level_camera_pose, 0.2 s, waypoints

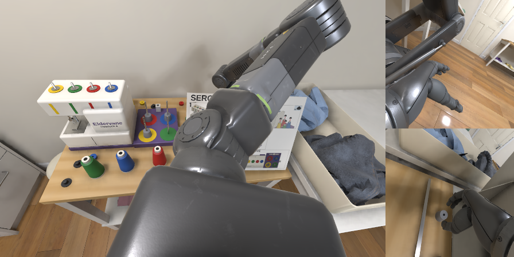R 248 508 519, 0 100 0, 97 0 -26, 43, tips 15 18 124, 23 76 125, 6 76 125, -10 40 67, -22 39 60. L 34 876 -430, 65 46 -60, -69 3 -73, 96, tips 15 12 123, 21 -106 124, 4 -106 125, -13 -107 122, -28 -104 102. Base. Head -77 49. Camera 1330, 6 76 64, 100 -8 0
R562627380500600500597500474043t500500500i500500500m500500500r500500500l500500500 L508719142565546440431503427096t500500500i500500500m500500500r500500500l500500500 B500500500 E500500

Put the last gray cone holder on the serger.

R562632379501600500596499473043m500500499 L508719142565547440431503427096 E501500
